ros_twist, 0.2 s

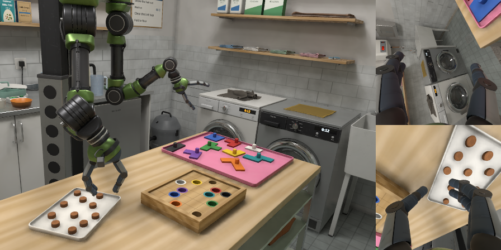R 358 -655 91, 0 0 -100, -94 -35 -1, 42, tips 0 -30 146, 12 28 147, -12 28 147. L 519 271 194, 88 16 -44, -44 -8 -90, 126, tips 0 75 145, 12 -74 147, -12 -74 147. Base. Camera 684 -1443 548, -12 95 -29, 99 15 7

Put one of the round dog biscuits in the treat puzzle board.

right_twist: {linear: {x: -0.153, y: -0.073, z: -0.101}, angular: {x: 0.01, y: 0.01, z: -0.41}}
right_gripper: {position: 0.042}
right_thumb: {thumb_x: 0.000, thumb_y: 0.000, thumb_z: 0.000}
right_index: {index_x: 0.000, index_y: 0.000, index_z: 0.000}
right_middle: {middle_x: 0.000, middle_y: 0.000, middle_z: 0.000}
left_twist: {linear: {x: 0.000, y: 0.000, z: 0.000}, angular: {x: 0.00, y: 0.00, z: 0.00}}
left_gripper: {position: 0.126}
left_thumb: {thumb_x: 0.000, thumb_y: 0.000, thumb_z: 0.000}
left_index: {index_x: 0.000, index_y: 0.000, index_z: 0.000}
left_middle: {middle_x: 0.000, middle_y: 0.000, middle_z: 0.000}
cmd_vel: {linear: {x: 0.000, y: 0.000}, angular: {z: 0.00}}
